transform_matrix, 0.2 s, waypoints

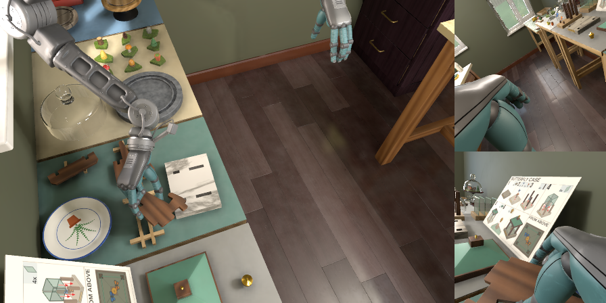R 278 -559 83, 45 -31 -84, -10 -95 30, 38, tips 15 10 124, 15 82 125, 6 45 62, -10 43 56. L 516 19 227, 0 -10 -100, -72 69 -7, 96, tips 15 12 123, 21 -106 124, 4 -106 125, -13 -107 122. Base. Camera 613 -798 837, -25 51 -82, 90 43 -1
right matrix: 0.890 -0.098 0.446 0.278 0.053 -0.948 -0.313 -0.559 0.454 0.302 -0.839 0.083; gripper: 0.038; thumb: 0.015 0.010 0.124; index: 0.015 0.082 0.125; middle: 0.006 0.045 0.062; ring: -0.010 0.043 0.056
left matrix: -0.689 -0.725 0.001 0.516 -0.721 0.686 -0.096 0.019 0.069 -0.067 -0.995 0.227; gripper: 0.096; thumb: 0.015 0.012 0.123; index: 0.021 -0.106 0.124; middle: 0.004 -0.106 0.125; ring: -0.013 -0.107 0.122
base: 0.000 0.000 0.000

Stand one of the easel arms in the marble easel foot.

right matrix: 0.889 0.057 0.453 0.288 0.214 -0.929 -0.302 -0.550 0.404 0.365 -0.839 0.089; gripper: 0.023; thumb: 0.016 0.030 0.122; index: 0.017 0.062 0.123
